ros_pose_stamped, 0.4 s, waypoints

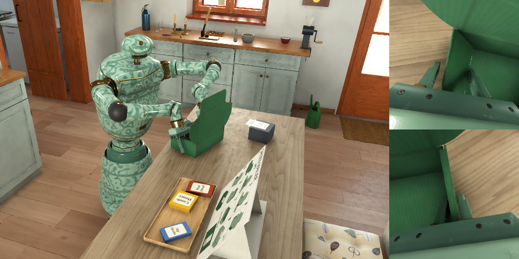R 578 -123 21, 42 -10 -90, 1 -99 11, 19. L 582 107 52, 44 -2 -90, -2 -100 1, 60. Base. Camera 1444 -1240 893, -52 71 -47, 80 60 4
right_pose: {position: {x: 0.5777, y: -0.1231, z: 0.0212}, orientation: {x: 0.975, y: 0.019, z: 0.214, w: 0.053}}
right_gripper: {position: 0.0191}
left_pose: {position: {x: 0.5820, y: 0.1067, z: 0.0517}, orientation: {x: 0.974, y: -0.009, z: 0.227, w: 0.006}}
left_gripper: {position: 0.0601}
base: {forward: 0.0000, left: 0.0000, turn_left: 0.000}

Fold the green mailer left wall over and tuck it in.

right_pose: {position: {x: 0.5815, y: -0.1270, z: 0.0017}, orientation: {x: 0.971, y: 0.020, z: 0.233, w: 0.057}}
left_pose: {position: {x: 0.5849, y: 0.1097, z: 0.0404}, orientation: {x: 0.974, y: -0.010, z: 0.227, w: 0.003}}
left_gripper: {position: 0.0258}
base: {forward: 0.0000, left: 0.0001, turn_left: 0.000}
